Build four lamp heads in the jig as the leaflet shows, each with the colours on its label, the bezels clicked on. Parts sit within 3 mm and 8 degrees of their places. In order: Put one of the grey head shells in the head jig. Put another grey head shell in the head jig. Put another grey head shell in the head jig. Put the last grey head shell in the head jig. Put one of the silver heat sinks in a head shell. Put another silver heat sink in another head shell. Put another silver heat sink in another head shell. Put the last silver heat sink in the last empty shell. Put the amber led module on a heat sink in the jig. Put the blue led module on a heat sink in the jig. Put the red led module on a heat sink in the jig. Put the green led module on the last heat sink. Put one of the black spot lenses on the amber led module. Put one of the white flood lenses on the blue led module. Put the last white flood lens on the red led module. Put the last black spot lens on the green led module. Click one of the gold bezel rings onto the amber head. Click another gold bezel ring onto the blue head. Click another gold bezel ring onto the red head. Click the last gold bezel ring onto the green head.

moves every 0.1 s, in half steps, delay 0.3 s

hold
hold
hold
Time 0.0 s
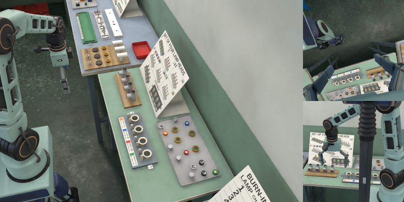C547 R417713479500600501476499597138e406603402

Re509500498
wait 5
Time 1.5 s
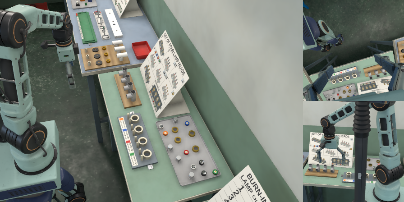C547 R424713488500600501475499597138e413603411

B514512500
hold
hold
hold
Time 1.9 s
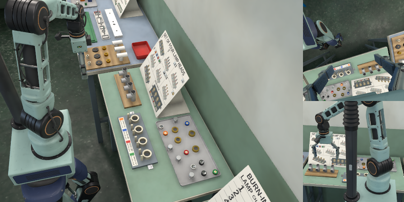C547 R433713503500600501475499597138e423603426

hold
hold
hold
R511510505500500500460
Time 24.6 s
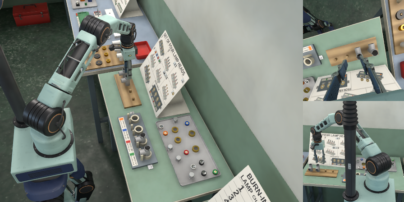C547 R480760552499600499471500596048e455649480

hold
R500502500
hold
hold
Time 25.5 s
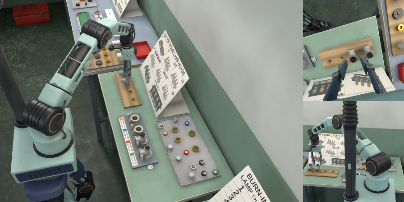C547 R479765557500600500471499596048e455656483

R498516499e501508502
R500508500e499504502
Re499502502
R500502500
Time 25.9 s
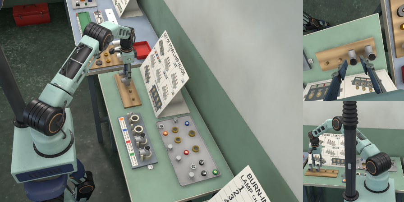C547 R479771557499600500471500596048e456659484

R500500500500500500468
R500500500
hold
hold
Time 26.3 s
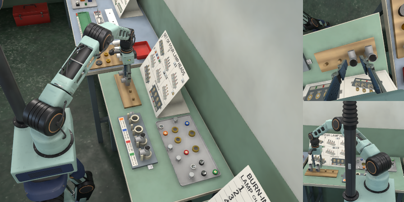C547 R479772557500600500471500596048e456659484

hold
hold
hold
hold
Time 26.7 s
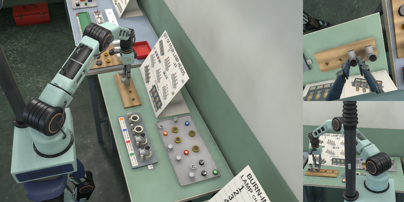C547 R479772557500600500471500596027e456659484

R500490500
R500478500
R500466500
R501460496
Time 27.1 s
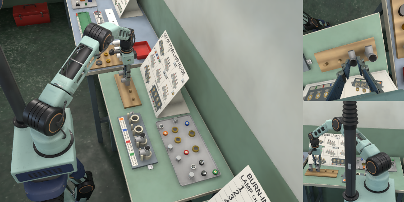C547 R479772557500600500471500596025e456659484

R504458476
R511464451
R517474426
R522486409
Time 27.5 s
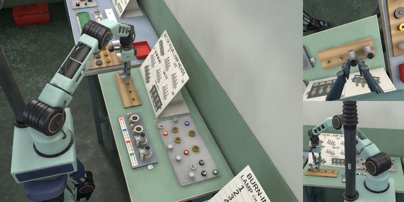C547 R479765556500600500471499596025e455655483

R522492400
R522492398
R522492398
R522492400
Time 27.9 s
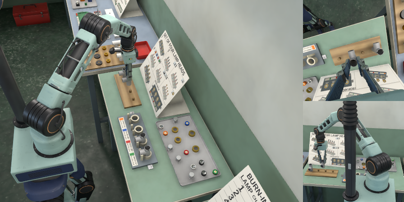C547 R483760539500600501471499596025e458638470

R521494402
R521494402e513466443
R522496400
R524496399
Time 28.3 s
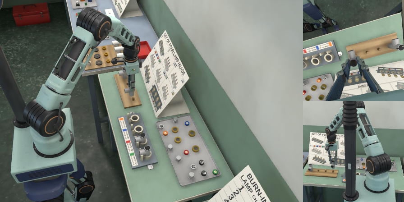C547 R487758519500600501471499596025e459630461

R522496400
R522498400
R521500402
R519502410
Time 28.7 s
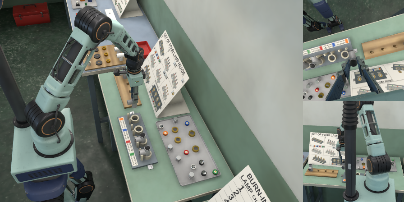C547 R492757494500600501471499596025e461621445

R514518431
R508532461
R505534483
R502526494
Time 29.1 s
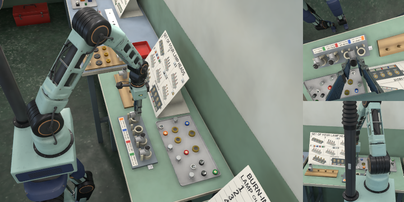C547 R496758476500600500471500596025e462618437

R500514500
R500506500
hold
hold
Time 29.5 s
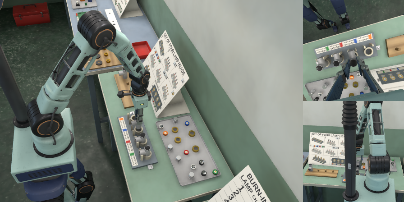C547 R497764470500600500471500596025e466620437

hold
R499504502
R501508502
R502510501
R500510500
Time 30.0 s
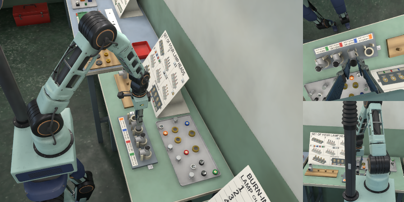C547 R497765470500600500471500596025e466621438

R500510500
R500510500
R500510500
R498510499
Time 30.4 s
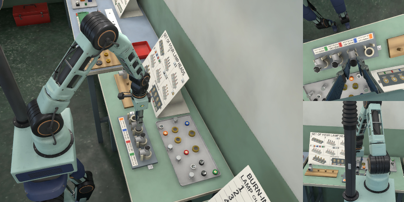C547 R498767470500600500471500596025e467622438

R500510500
R500510500
R500510500
R500510500
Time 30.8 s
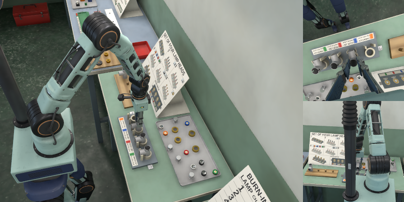C547 R497769470500600500471500596025e468623439

R500510500
R500508500
hold
hold
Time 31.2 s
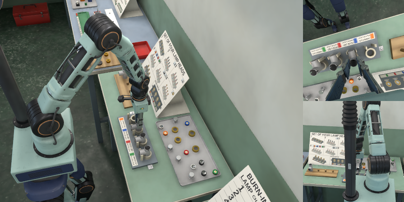C547 R498772470500600500471500596025e470625441

hold
R500500500500500500523
hold
hold
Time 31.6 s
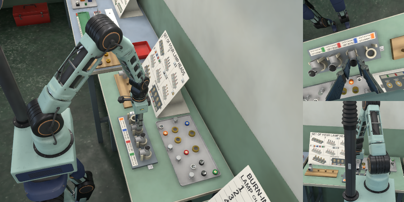C547 R498772470500600500471500596025e470625441

hold
hold
hold
hold
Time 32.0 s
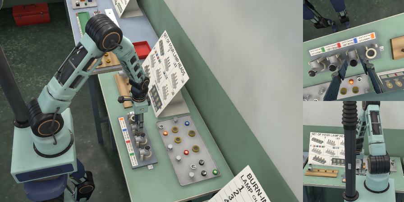C547 R498772470500600500471500596048e470625441

hold
R500492500
R500482500
R500472500
R499466504
R494462523
R488466545
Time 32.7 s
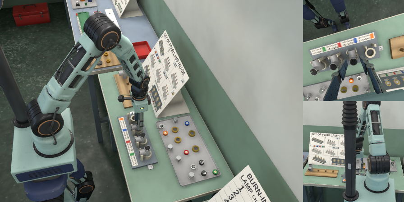C547 R498770470500600500471500596048e469624440

R483480574
R480494594
R475498603
R475498603
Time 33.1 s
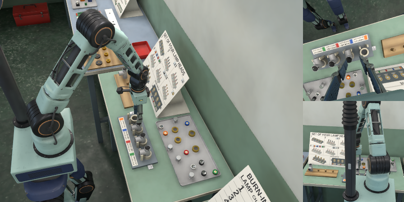C547 R496762477500600500472500596048e464620439

R475498603
R478498602
R478498602e494532546
R476498601
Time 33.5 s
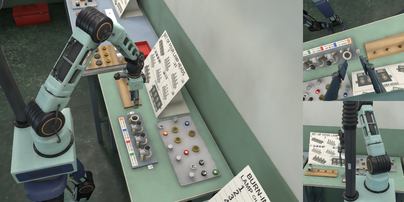C547 R491761500500600499472500596048e462624451

R476498601
R476498601
R475500603
R478500602
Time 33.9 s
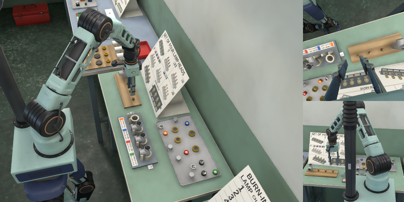C547 R485761525500600499471500596048e459634465

R478498602
R478498602
R476498601
R479500598502500499500
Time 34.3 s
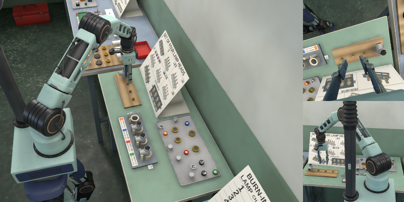C547 R481760545499600499471500596048e457643474

R483506582
R486514561
R493520535
R498522514
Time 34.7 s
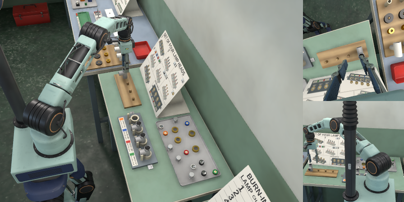C547 R476760566499600499471501596048e452660486

R501514504
R502506501
hold
hold
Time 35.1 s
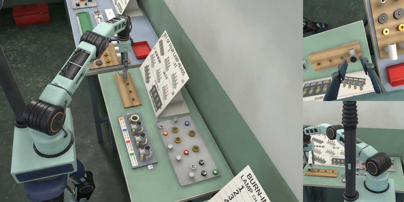C547 R474764572500600500471500596048e449673492

hold
R500516500
R500530500
R498534499
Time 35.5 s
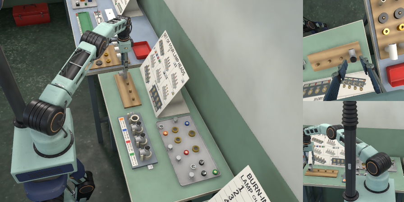C547 R474764572500600500471500596048e449672491

R500526500
R501518498
R500508500
R500502500
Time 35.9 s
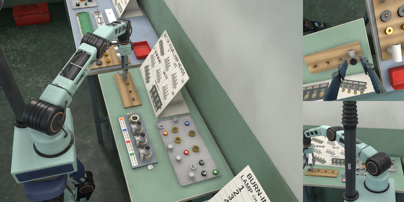C547 R474771572500600500471500596048e449676492

hold
R500500500500500500468
hold
hold
hold
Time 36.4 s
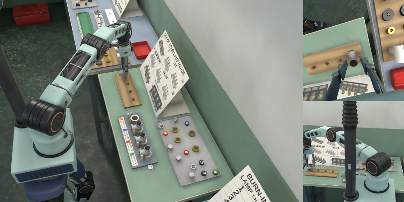C547 R474772572500600500471500596048e449677492

hold
hold
hold
hold
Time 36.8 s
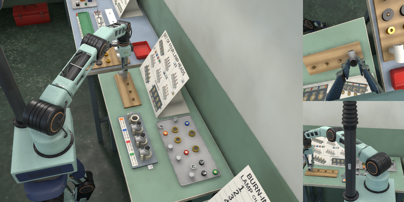C547 R474772572500600500471500596027e449676492

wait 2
R500490500
R500478500
R500466500
R501460496
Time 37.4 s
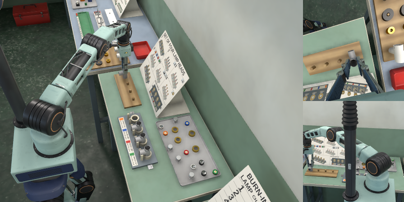C547 R474772572500600500471500596025e449676492

R507458475
R512464445
R520474416
R520486398e528402441
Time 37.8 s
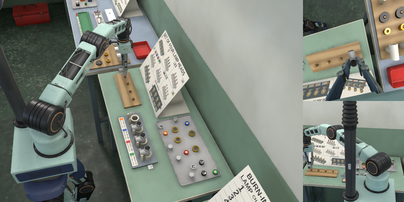C547 R474765572500600501471499596025e449672491

R522492392
R522494392
R522496390
R522494390
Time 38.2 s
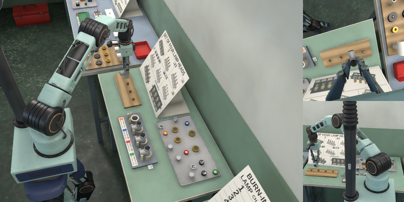C547 R478760555500600501471499596025e454650481

R524494391
R524494393
R524494393
R524494391
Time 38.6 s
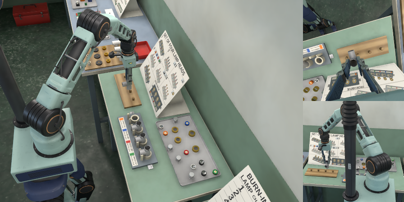C547 R483758531500600501471499596025e457635467

R524496393
R523500396
R517514418
R511528443
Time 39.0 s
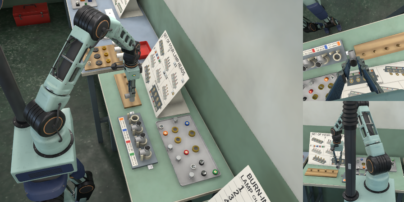C547 R488757508500600501471499596025e459625454

R505532472
R502528492
R500520500
R500510500
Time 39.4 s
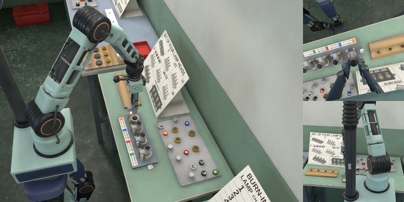C547 R492760489500600501472499596025e461621446

R500502500
hold
hold
R500502500
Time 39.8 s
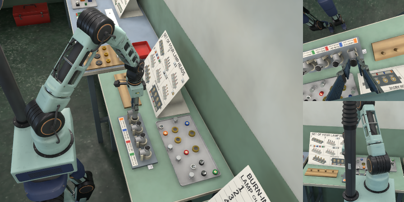C547 R492765488500600500471500596025e463624448

R500506500
R500510500
R500510500
R500510500
R500510500
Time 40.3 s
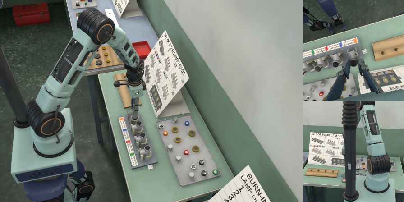C547 R492765488500600500471500596025e463624448

R500510500
R500510500
R500510500
R500510500
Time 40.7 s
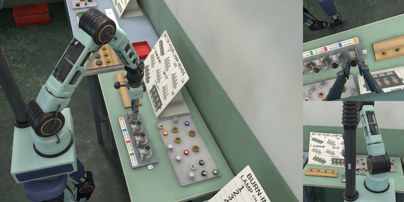C547 R492768488500600500472500596025e464626449

R500508500
R500508500
R500510500
R500510500
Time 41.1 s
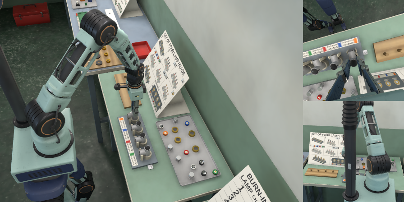C547 R492770488500600500472500596025e465627450

R500508500
hold
hold
hold
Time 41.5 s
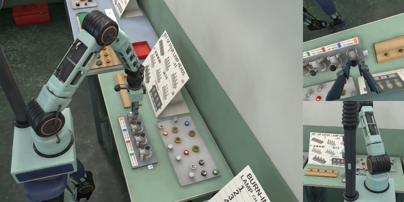C547 R492772488500600500472500596025e466628451

R500500500500498500523
hold
hold
hold
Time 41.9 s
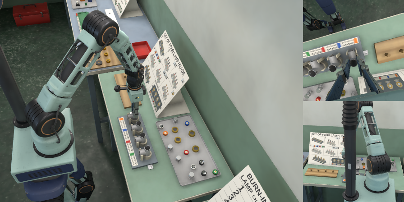C547 R492772488500600500471500596025e466628452

hold
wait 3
R500490500
R500480500
R500472500
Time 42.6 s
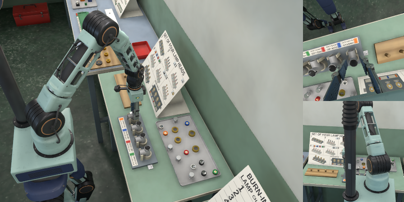C547 R492772488500600500471500596048e466628451

R502466501500498500492
R519464499500488500500
R536470497502476501500
R550486497502470501500
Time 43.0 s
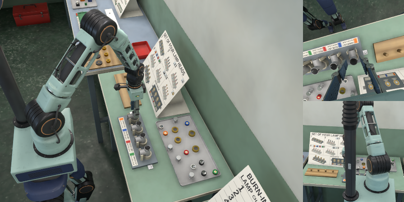C547 R492769488500600500471500596048e464626450

R555498496502466499500
R553506495503464497500
R549508494505466497500
R546508498504466499500
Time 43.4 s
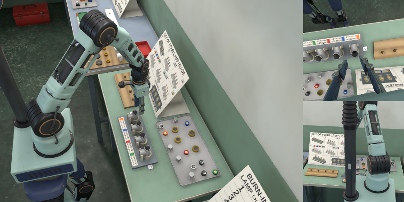C547 R499763488500600501456499590042e466624444

R548508498502464499500e538522475
R544510497503464497500
R543510495503466497500
R542508497503466497500
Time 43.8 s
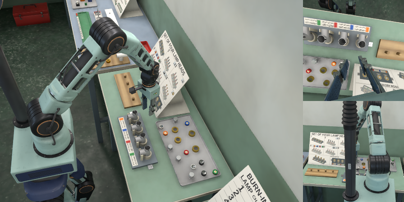C547 R511764486501600504431498573040e476630438

R544508497504466499500
R546510498504464499500
R547512496503464497500
R548512500503466497500
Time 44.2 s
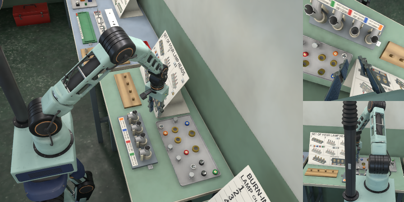C547 R520766485502600505416499555040e481633435

R549510502502466499500
R555512504502466499500
R556516508505468497500
R553522510503474497500
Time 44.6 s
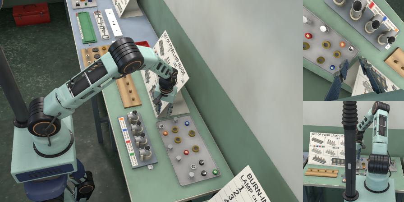C547 R531768485501600508404499527040e490642429

R547526510501482498500
R529526509
R511524505502498499500
R502514501
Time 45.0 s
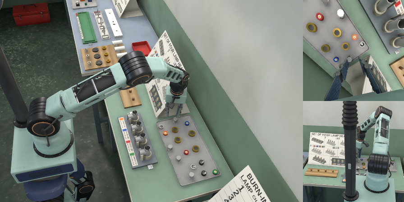C547 R542772486500600510400499506040e495650427

R500508500501500498500
R500502500
hold
hold
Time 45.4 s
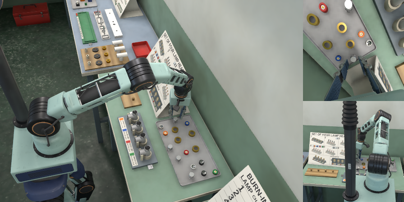C547 R546777487500599511400500502040e498656428

hold
R500510500
R500520500
R502524501
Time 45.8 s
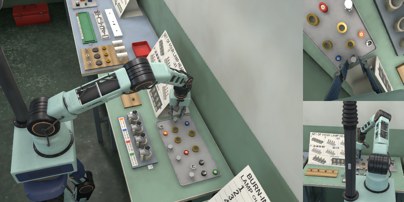C547 R546777487500599510400500502040e498656429

R502520501
R500512500
R498504499
hold
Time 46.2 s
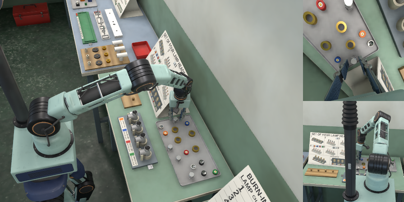C547 R546781487500599510400500502040e498658429

R500500500
hold
R500500500500500500473
hold
hold
